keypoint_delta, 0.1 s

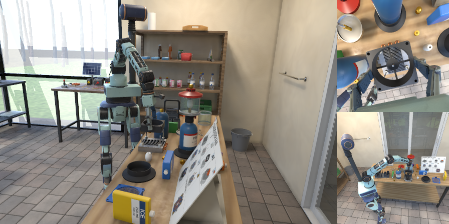R -79 431 1295, 13 99 -2, -15 0 -99, 119. Base. Camera 573, 1 26 97, 100 -3 0

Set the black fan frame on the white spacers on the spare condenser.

R499508500499501489501499507
